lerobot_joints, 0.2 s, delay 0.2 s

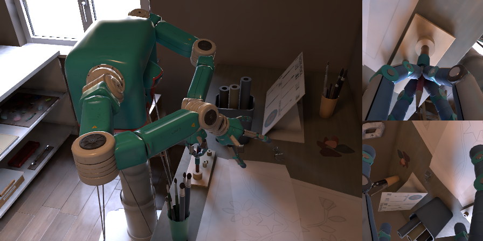R joints 31 92 -28 127 79 -45 -109, 458 -326 371, 61 36 -70, -78 43 -46, 126, tips 0 -73 123, 72 0 123, 0 73 123, -72 0 123. L joints 81 -5 -89 79 -106 77 -12, 301 -123 142, 6 1 -100, -41 -91 -3, 9, tips 0 10 122, 11 0 122, 0 -13 122, -10 0 121. Torso joints 545. Base. Camera 352 -1133 1031, -9 81 -59, 100 8 -4
{"right_j1.pos": 31.0, "right_j2.pos": 92.1, "right_j3.pos": -28.3, "right_j4.pos": 127.3, "right_j5.pos": 79.3, "right_j6.pos": -44.8, "right_j7.pos": -109.2, "right_grip.pos": 100, "right_thumb_x.pos": 0.0, "right_thumb_y.pos": -72.7, "right_thumb_z.pos": 123.2, "right_index_x.pos": 72.4, "right_index_y.pos": 0.0, "right_index_z.pos": 123.3, "right_middle_x.pos": 0.0, "right_middle_y.pos": 72.6, "right_middle_z.pos": 123.3, "right_ring_x.pos": -72.3, "right_ring_y.pos": 0.0, "right_ring_z.pos": 123.2, "left_j1.pos": 81.0, "left_j2.pos": -4.9, "left_j3.pos": -89.3, "left_j4.pos": 79.3, "left_j5.pos": -106.0, "left_j6.pos": 76.9, "left_j7.pos": -11.8, "left_grip.pos": 7, "left_thumb_x.pos": 0.0, "left_thumb_y.pos": 9.7, "left_thumb_z.pos": 121.8, "left_index_x.pos": 10.9, "left_index_y.pos": 0.0, "left_index_z.pos": 121.9, "left_middle_x.pos": 0.0, "left_middle_y.pos": -13.2, "left_middle_z.pos": 122.0, "left_ring_x.pos": -10.4, "left_ring_y.pos": 0.0, "left_ring_z.pos": 121.3, "t1.pos": 544.8, "forward.pos": 0.0, "left.pos": 0.0, "turn_left.pos": 0.0}

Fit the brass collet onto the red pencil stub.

{"right_j1.pos": 31.0, "right_j2.pos": 92.1, "right_j3.pos": -28.3, "right_j4.pos": 127.3, "right_j5.pos": 79.2, "right_j6.pos": -44.8, "right_j7.pos": -109.2, "right_grip.pos": 100, "right_thumb_x.pos": 0.0, "right_thumb_y.pos": -72.5, "right_thumb_z.pos": 123.2, "right_index_x.pos": 72.3, "right_index_y.pos": 0.0, "right_index_z.pos": 123.3, "right_middle_x.pos": 0.0, "right_middle_y.pos": 73.4, "right_middle_z.pos": 123.8, "right_ring_x.pos": -72.4, "right_ring_y.pos": 0.0, "right_ring_z.pos": 123.2, "left_j1.pos": 81.0, "left_j2.pos": -4.9, "left_j3.pos": -89.3, "left_j4.pos": 79.3, "left_j5.pos": -106.0, "left_j6.pos": 76.9, "left_j7.pos": -11.8, "left_grip.pos": 15, "left_thumb_x.pos": 0.0, "left_thumb_y.pos": 16.2, "left_thumb_z.pos": 123.3, "left_index_x.pos": 15.9, "left_index_y.pos": 0.0, "left_index_z.pos": 122.9, "left_middle_x.pos": 0.0, "left_middle_y.pos": -17.2, "left_middle_z.pos": 123.0, "left_ring_x.pos": -16.1, "left_ring_y.pos": 0.0, "left_ring_z.pos": 123.5, "t1.pos": 544.8, "forward.pos": 0.0, "left.pos": 0.0, "turn_left.pos": 0.0}
